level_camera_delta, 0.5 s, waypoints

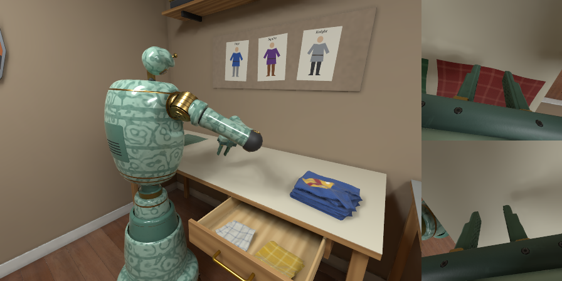R 65 426 1146, -34 91 21, 89 25 37, 37. L -283 423 1430, 0 100 0, -65 0 -76, 37. Base. Camera 1320, 0 29 96, 100 1 0

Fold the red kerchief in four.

R343456624486446460500 L500500500500500500500 B500500500
